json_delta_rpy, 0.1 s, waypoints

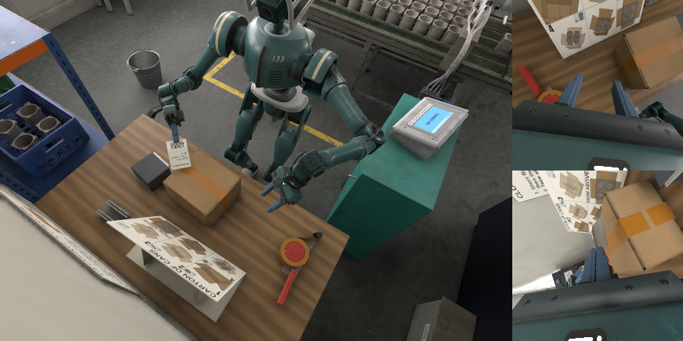R 524 -139 217, 65 69 -33, -26 -21 -94, 0. L 578 308 281, 45 -36 -82, -63 -77 0, 50. Base. Camera 943 456 1099, -46 -25 -85, -54 84 4

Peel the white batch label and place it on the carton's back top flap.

{"right": {"position": {"x": -2.4, "y": 22.2, "z": 0.0}, "rotation": {"roll": 1.4, "pitch": -1.5, "yaw": 13.5}}, "left": {"position": {"x": 0.1, "y": 0.7, "z": -0.5}, "rotation": {"roll": 0.3, "pitch": 0.0, "yaw": -0.5}}, "base": {"forward": -0.2, "left": -0.1, "turn_left": 0.0}}
